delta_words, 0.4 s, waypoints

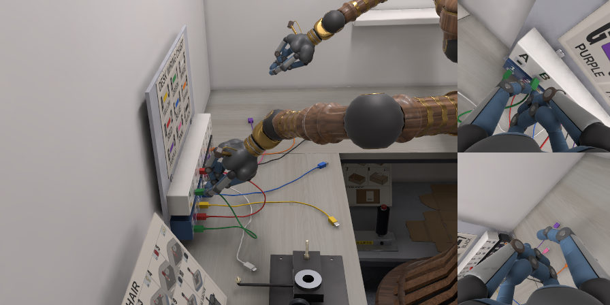R 131 716 1915, -78 63 8, 62 78 -7, 0, tips 0 27 137, 22 0 179, 0 -26 93, -23 1 179. L -110 809 1250, -73 68 5, -68 -73 6, 0, tips 0 -27 137, 11 -9 176, 0 26 94, -10 -9 176. Base. Camera 962, -3 49 87, 100 6 0

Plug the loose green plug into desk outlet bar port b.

R left 1 down 2 cw 1t500508484i500500499m500501517r499501500 L left 18 up 2 tipleft 1t500493485i480508487m500499515r520507486 B500500500
